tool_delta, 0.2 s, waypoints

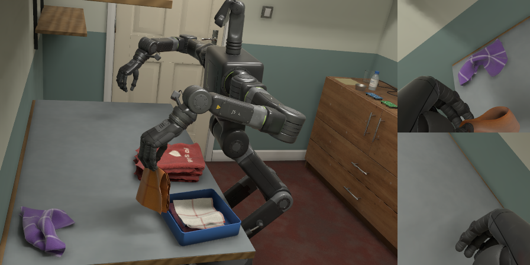R -248 645 1896, 0 100 -1, -72 -1 -69, 20, tips 15 29 125, 21 64 125, 4 64 125, -13 65 121, -27 66 109. L -57 568 1049, 0 100 0, 90 0 43, 0, tips 16 -44 122, 22 -58 125, 4 -55 124, -12 -52 121, -28 -54 109. Base. Camera 784, 5 40 92, 99 -13 0

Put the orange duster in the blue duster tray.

R499500500500500500501t500500500i500500499m500501499r500500500l499500500 L485499516500500499500t502486493i499513495m500503498r500500500l500500500 B500500500
